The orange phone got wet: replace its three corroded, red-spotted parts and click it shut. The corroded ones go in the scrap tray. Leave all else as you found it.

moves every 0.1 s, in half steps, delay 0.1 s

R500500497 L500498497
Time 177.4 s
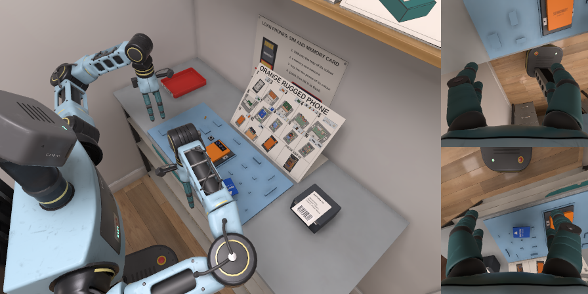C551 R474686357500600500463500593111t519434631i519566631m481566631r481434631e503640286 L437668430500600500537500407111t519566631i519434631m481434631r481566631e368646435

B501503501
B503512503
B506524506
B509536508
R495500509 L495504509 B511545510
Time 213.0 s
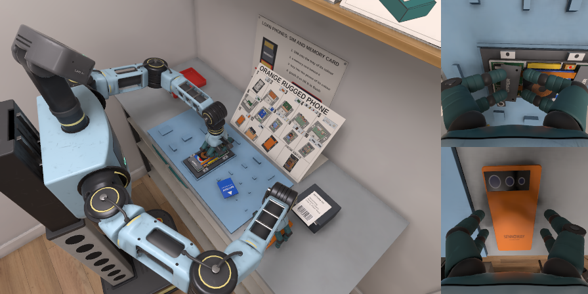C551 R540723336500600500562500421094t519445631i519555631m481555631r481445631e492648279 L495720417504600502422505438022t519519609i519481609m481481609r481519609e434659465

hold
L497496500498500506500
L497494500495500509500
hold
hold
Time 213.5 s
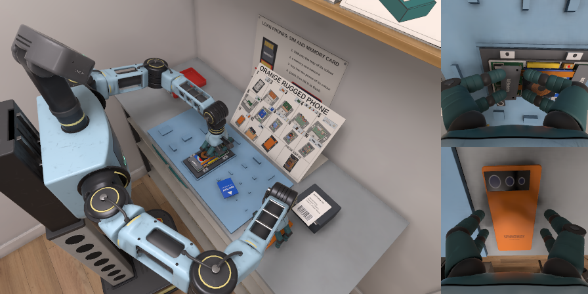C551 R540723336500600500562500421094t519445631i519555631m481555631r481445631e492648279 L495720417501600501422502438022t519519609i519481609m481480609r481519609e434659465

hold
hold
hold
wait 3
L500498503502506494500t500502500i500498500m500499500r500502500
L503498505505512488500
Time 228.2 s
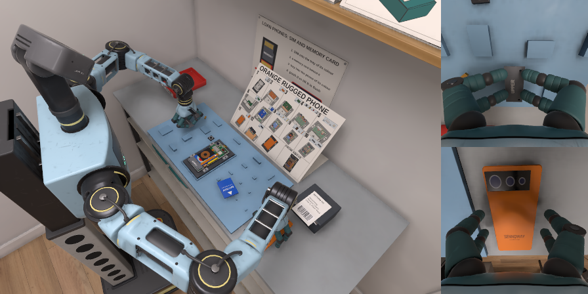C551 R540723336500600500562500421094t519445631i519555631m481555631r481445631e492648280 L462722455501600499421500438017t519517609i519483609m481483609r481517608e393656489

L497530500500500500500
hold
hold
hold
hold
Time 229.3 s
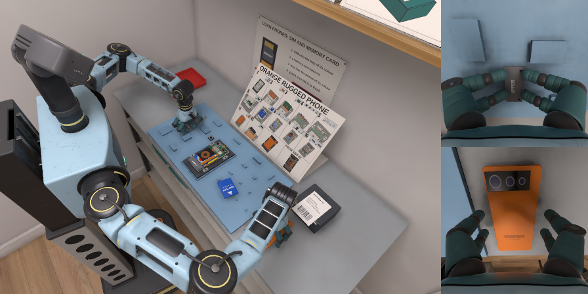C551 R540723336500600500562500421094t519445631i519555631m481555631r481445631e492648280 L462728456501600499421500438020t519518609i519482609m481481609r481518608e393658489

L498498499t500501500
L498494499
L498488499
L497482500
L497480500
hold
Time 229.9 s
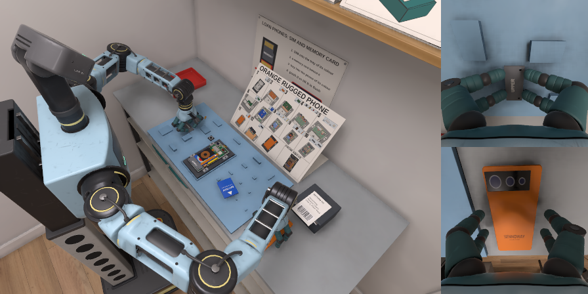C551 R540723336500600500562500421094t519445631i519555631m481555631r481445631e492648280 L461726456501600499421500438023t519519609i519480609m481481609r481519609e393658489

hold
Lr500501501
hold
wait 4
R495474503500506500500t500511499i500488498m500488498r500512498 L498476499
R489454509500512500500i500487497r500513497 L497454500
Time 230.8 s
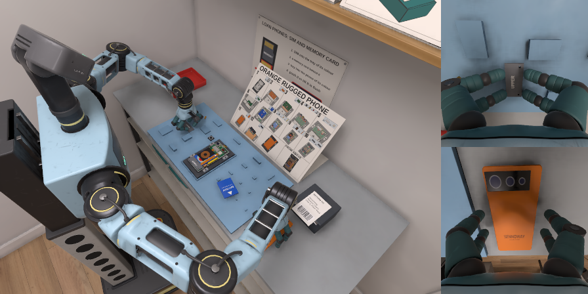C551 R540723336500600500562500421094t519445631i519555631m481555631r481445631e492648280 L461725456501600499421500438023t519520609i519480609m481481609r481520609e393657489

R475444523500518500500t500512495i500487493m500487493r500513493 L487440502
R454452540500526500500t500515485i500481483m500482483r500519483 L473438503
R430468564500540500500t500516483i500485484m500484484r500516484 L454444507
R410482584500554500500t500513485i500488486m500488486r500512486 L435454510
R397492599500564500500t500509491i500492491m500492491r500508491 L433464510
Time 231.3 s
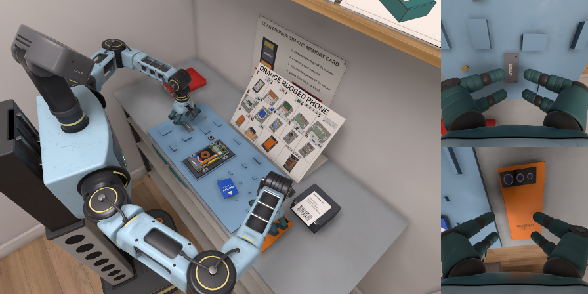C551 R534715342500600500550500414049t519467619i519532618m481532619r481468618e492646279 L458715456501600499421500438023t519520609i519480609m481481609r481520609e389654490

R390496603502570501500t500508495i500492495m500492494r500508495e529496552 L438474510500500503500
R389498605502572501500t500508497i500492497m500492497r500508497 L454488507
R389498605502574501500t500503498i500494497m500494497r500506497 L469500505
R388500606502574501500t500503500i500497500m500496500r500503500 L482506503
R388498606502574501500t500506497i500491495m500491495r500508495
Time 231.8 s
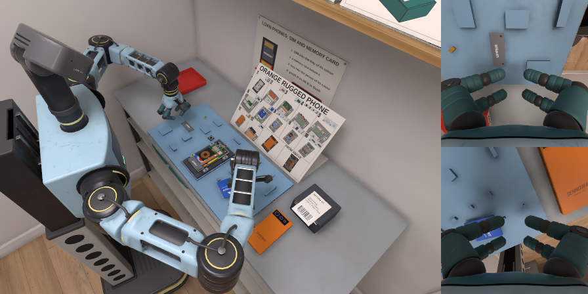C551 R512714364500600500502500400024t519479609i519520608m481520609r481480608e498645292 L448711458500600500421500438023t519520609i519480609m481481609r481520609e378651491

R386498605502574501500t500501500i500500501m500499500r500500501e529502603
R386498605502574501500i500501501m500501501r500499501e523500611
R386498605502574501500i500503502
R389498605502572501500t500499501
R394498599502568501500
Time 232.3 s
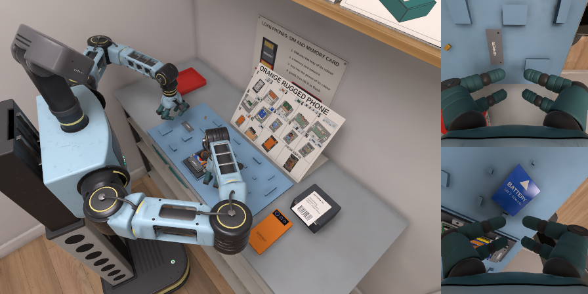C551 R491714385500600499454500411021t519481609i519519609m481518609r481481609e503646314 L447711458500600500421500438023t519520609i519480609m481481609r481520609e378651491

R404500591502562501500
R418512575502552501500
R436522558502540501500
R457532537503526500500
R474532520503518500500
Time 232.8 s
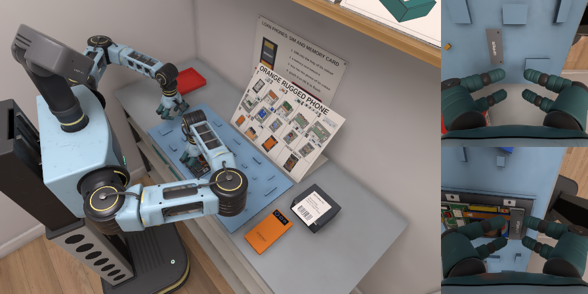C551 R474715402500600499425499434022t519481609i519519609m481519609r481481609e501649332 L447711459500600500421500438023t519520609i519480609m481481609r481520609e378651491

R489526506
hold
hold
hold
hold
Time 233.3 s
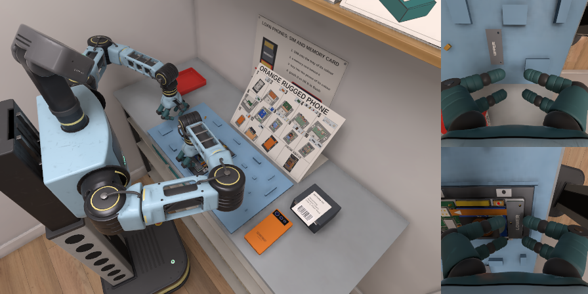C551 R472719403500600500421500438022t519481609i519519609m481519609r481481609e501651334 L447711458500600500421500438023t519520609i519480609m481481609r481520609e378651491

hold
hold
L500498494
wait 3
L500500497
hold
hold
L500498497
hold
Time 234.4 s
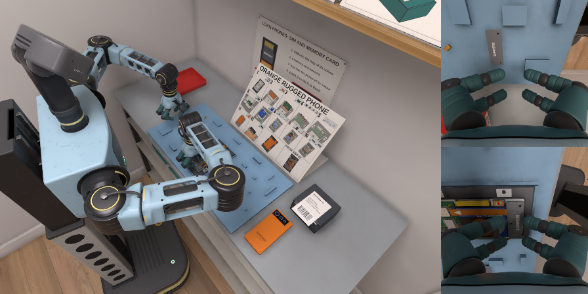C551 R472720403500600500421500438022t519481609i519519609m481519609r481481609e501651333 L447711458500600500421500438023t519520609i519480609m481481609r481520609e378651491

hold
R500506497
R498514496
R497518497
R497516497
R497510497
hold
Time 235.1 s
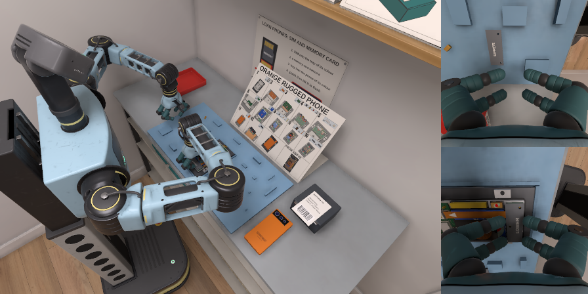C551 R472722403500600500421500438021t519481609i519519609m481519609r481481609e500652334 L447711458500600500421500438023t519520609i519480609m481481609r481520609e378651491

hold
Rt500505500i500495500m500495500r500505500
hold
Rt500505500m500495500r500505500
Rt500504500i500496500m500495500r500505500
R500502497t500502499i500496498m500496498r500503498
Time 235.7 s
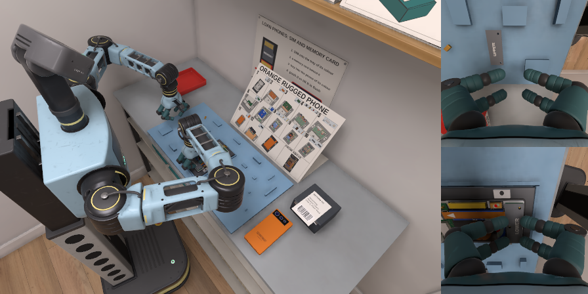C551 R472722403500600500421500438014t519485609i519515609m481515609r481485609e500652334 L447711458500600500421500438023t519520609i519480609m481481609r481520609e378651491

Rt500505497i500492495m500492495r500507495
Rt500507495i500489492m500489492r500510492
Rt500507495m500490492
hold
R500500497502500501500
R500498497503500503500
R500496497505500504500
R500496497505500504500
R500494497505500504500
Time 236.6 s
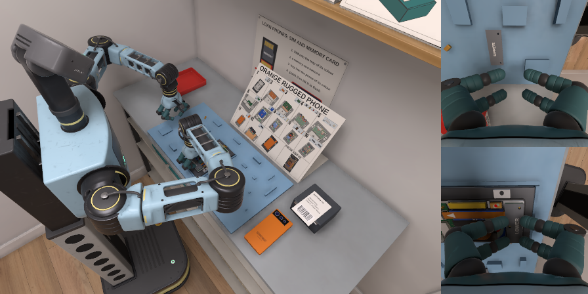C551 R472722403499600501421500438014t519485609i519515609m481515609r481485609e501652333 L447711458500600499421500438023t519520609i519480609m481481609r481520609e378651491

hold
R500496497
R498496499
hold
hold
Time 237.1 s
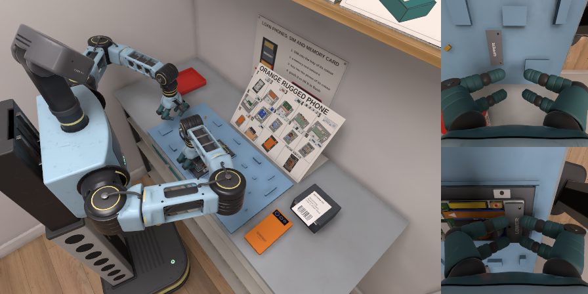C551 R472721403497600503421499438014t519485609i519515609m481515609r481485609e501652332 L447711458500600499421500438023t519520609i519480609m481481609r481520609e378651491

hold
hold
R500498497t500506495i500490493m500491493
R500496497498500499500t500506496i500491494m500491494r500509494
R500494497497500497500t500505496m500492494r500508494
R498494499495500496500t500505497i500492494
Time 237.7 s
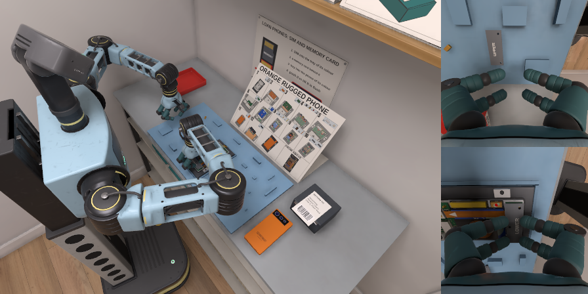C551 R472721403498600502421499438014t519485609i519515609m481515609r481485609e501652332 L447711458500600500421500438023t519520609i519480609m481481609r481520609e378651491

R500492497m500492495r500508495
R500490497497500497500
R500488497m500493495
R498488499
R498486499r500507495
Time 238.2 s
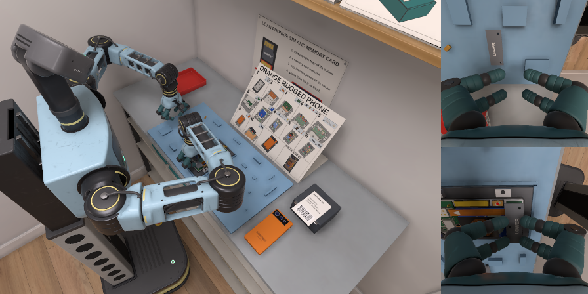C551 R472719403499600500421499438014t519485609i519515609m481515609r481485609e501651333 L447711458500600500421500438023t519520609i519480609m481481609r481520609e378651491

R498486499i500492495
hold
hold
hold
hold
hold
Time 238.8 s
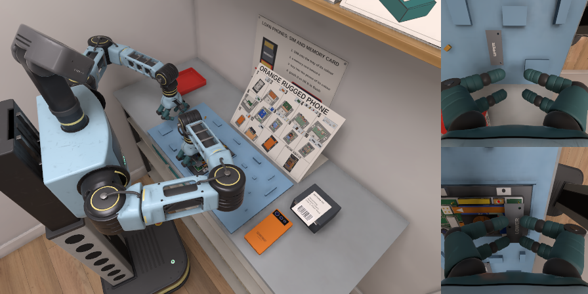C551 R472717403499600500421499438014t519485609i519515609m481515609r481485609e501650333 L447711458500600500421500438023t519520609i519480609m481481609r481520609e378651491

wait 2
R507500471502500494500
R515500441502500489500
R527500406505500483500e516476415
R531500386506500478500
R532502385506500478500
R527506396503500481500
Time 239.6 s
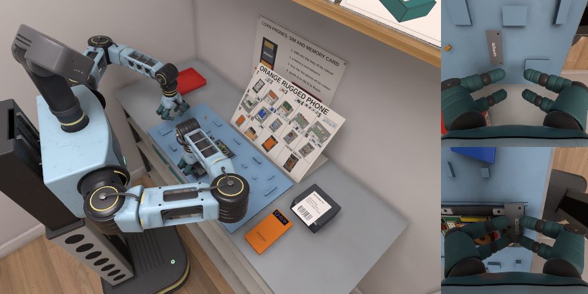C551 R476718390509600503422509438014t519485609i519515609m481515609r481485609e503647318 L447711458500600499421500438023t519520609i519480609m481481609r481520609e378651491

R521520422502500486500
R514536445501500490500
R507548468
R503548484
R501540493
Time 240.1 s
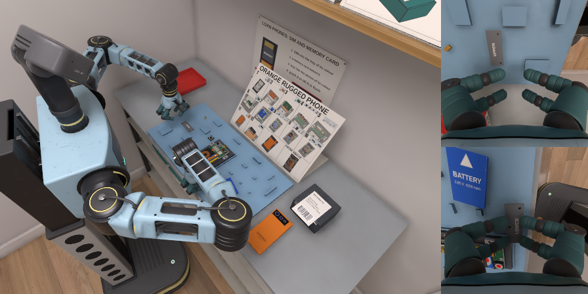C551 R480723377517598505423516438014t519485609i519515609m481515609r481485609e502649308 L447711458500600500421500438023t519520609i519480609m481481609r481520609e378651491

R498528496
R497516497
hold
hold
hold
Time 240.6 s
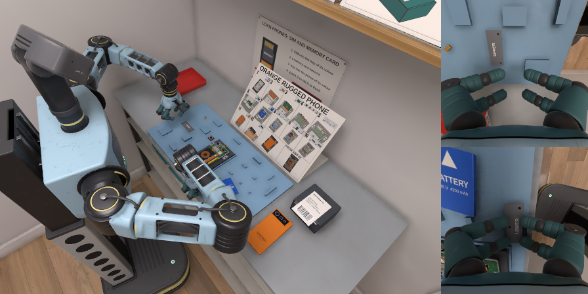C551 R480728377517598504423516438014t519485609i519515609m481515609r481485609e502651309 L447711458500600500421500438023t519520609i519480609m481481609r481520609e378651491

Rt500503498i500494496m500495497r500505497
Rt500501500i500498499m500498499r500502499
Rt500499500i500501500m500501500r500499500
Rt500497500i500504500m500504500r500497500
Rt500496500r500496500
Rt500497500r500497500
Rt500499500m500503500
hold
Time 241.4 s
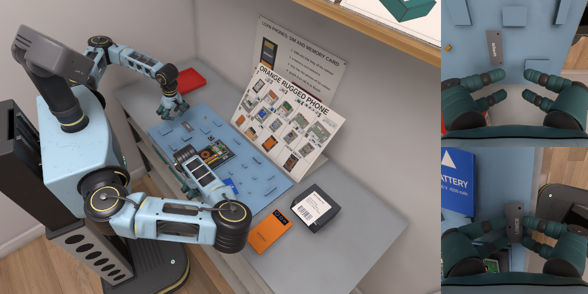C551 R480728377517598504423516438021t519481609i519519609m481518609r481481609e502651309 L447711458500600500421500438023t519520609i519480609m481481609r481520609e378651491

hold
R498496499
R498492499
R498486499
R500482497
R500484497m500499500
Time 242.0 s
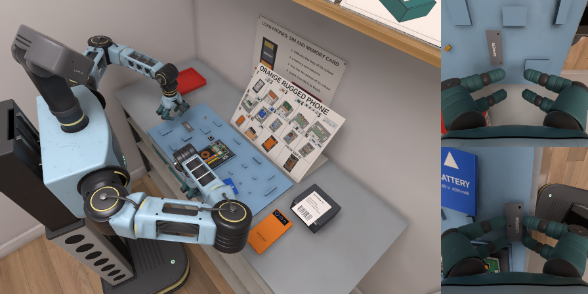C551 R480726377517598504423516438021t519481609i519519609m481520609r481481609e502650308 L447711458500600500421500438023t519520609i519480609m481481609r481520609e378651491

hold
R498494499
hold
hold
hold
hold
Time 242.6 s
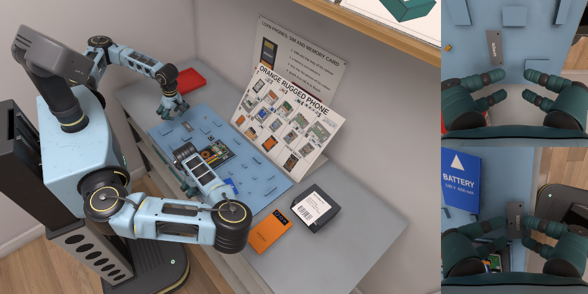C551 R480725377517598504423516438021t519481609i519519609m481519609r481481609e502649308 L447711458500600500421500438023t519520609i519480609m481481609r481520609e378651491

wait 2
R501476498 L520500483501480498500t500509503i500492503m500491503r500509503
R507454495 L543502466500460497500t500515508i500485508m500485508r500515508e559506499
R524442491500500503500 L572504446500436497500m500486508e593508497
R546442484498500506500 L589504435500422494500i500491505e611514489
R576454477498500509500 L599504427500412494500e622516480
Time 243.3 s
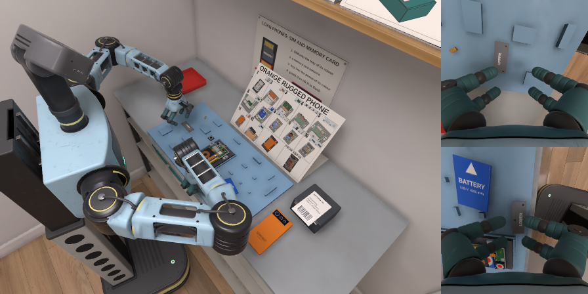C551 R483718376516599504423515438021t519481609i519519609m481519609r481481609e502646304 L456712452501600500441500419050t519534617i519467617m481467617r481533617e390653490

R602464470497500513500 L603504423501408493500e621520471
R618472463497500516500 L604504421501406493500
R626476459497502516500 L604504421499406492500
R624480460497502513500 L604504421499406492500
R614482464497500513500 L603504423499406492500
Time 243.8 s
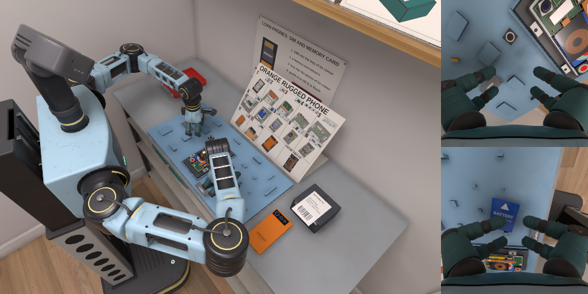C551 R505712369506600502421506438021t519481609i519519609m481519609r481481609e499643293 L476713437504600501499501400052t519534617i519466617m481466617r481534617e413656482

R596484470496500510500 L601502424499408492500
R578488475498500509500 L596504427499412492500
R553498483 L582510437501428493500
R533506489 L566518449500444494500
R515508495 L543526466501460496500
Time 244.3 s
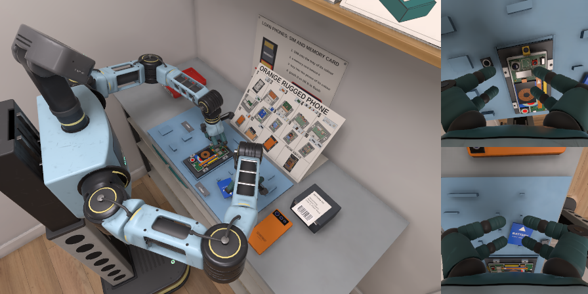C551 R519710365500600501421500438021t519481609i519519609m481519609r481481609e498643292 L493714424505600504548501413052t519534617i519466617m481466617r481534617e429659471

L524528481501474496500
R500502500 L509522492500484497500
hold
hold
hold
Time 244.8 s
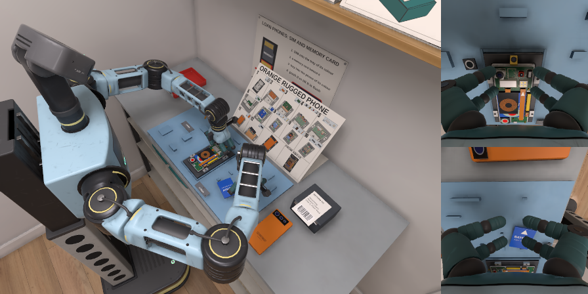C551 R521712364500600500421500438021t519481609i519519609m481519609r481481609e498644292 L498718421506600505561500421052t519534617i519466617m481466617r481534617e434661465

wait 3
R496498502
R496498505 L497500503
hold
hold
R497498500
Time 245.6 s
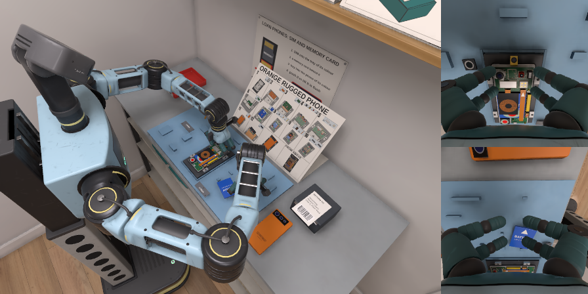C551 R521712365500600500421500438021t519481609i519519609m481519609r481481609e498644292 L498719421506600505561500421052t519534617i519466617m481466617r481534617e433661465

L497498500
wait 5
L499508502501500498500
L497516503
L497520503
L497518503
hold
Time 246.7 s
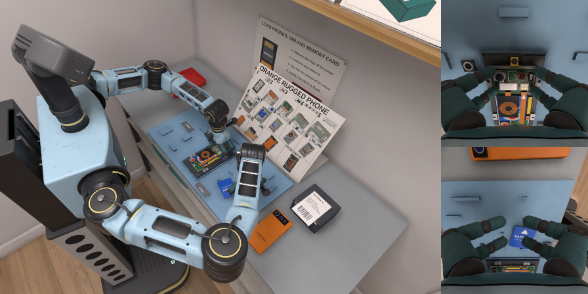C551 R520711364500600500421500438021t519481609i519519609m481519609r481481609e498644292 L498721422507600505562500421052t519534617i519466617m481466617r481534617e433662465

hold
R499500502499500502500
hold
hold
hold
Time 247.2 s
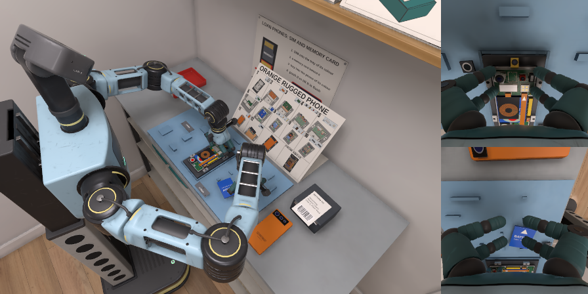C551 R520712364500600500421500438021t519481609i519519609m481519609r481481609e499644292 L498721422507600505561500421052t519534617i519466617m481466617r481534617e433662465

hold
Lt500494496i500505496m500505496r500495496
Lt500496499i500506499m500506499r500494499
Lt500491498i500514496m500514496r500486496
Lt500489496i500519493m500522491r500478491
